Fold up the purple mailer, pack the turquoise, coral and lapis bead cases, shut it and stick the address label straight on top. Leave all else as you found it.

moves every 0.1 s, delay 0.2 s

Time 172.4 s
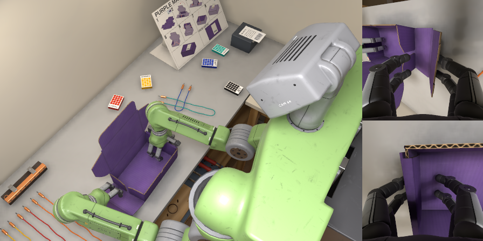C554 R480812435501600502448502415049t519467646i518533646m482533647r482467647e552750406 L441790375526586543455551426049t518533647i518468647m482468646r482533647e497742323

Rm500507501 L520483533495501503500
Ri500515502 L522489535494500503500
L523495535494500503500
Rm500507501 L521501534493500504500
Re501501498 L519507531493500505500t501499500e503505515
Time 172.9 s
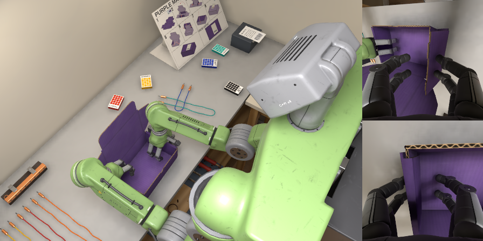C554 R480812436501600502448502415050t519467646i518533647m482533647r482467647e551750406 L452782391522591534453541422049t518532647i518468647m482468646r482532647e501739328

L516513526492500505500
Ri500515502 L511518518491500506500t500499500
L508522512490500506500t499500500r500499500
L506524509490500506500
L501511501496500503500
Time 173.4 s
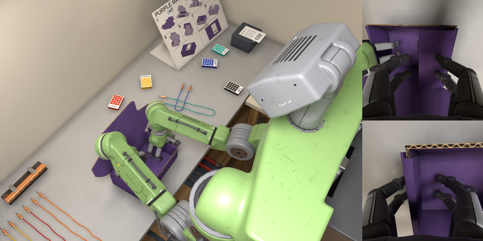C554 R480812436501600502448502415050t519467646i518533647m482533647r482467647e551750406 L458789403512597519449522417048t519531647i518468647m482468646r482533646e502741335

L494485489506500496500
L487466476515501494500
L484462467521501496500
L483467461523502499500
Ri500514502 L483473459523502502500
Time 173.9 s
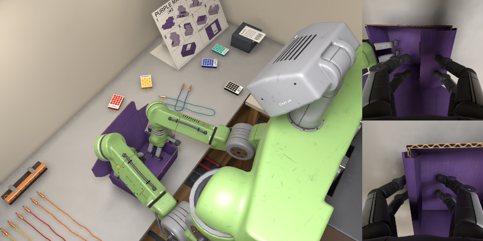C554 R481812436501600502448502415051t519467646i518534647m482534647r482467647e551750406 L455782397514594530449533420048t518532647i518468647m482468646r482531647e504741329

L481483457520502505500
L477494455516502507500r500501500
Rm500505501 L475503453513502507500
Ri500512502 L474506453511502508500
Rm500504501 L480505464508501507500
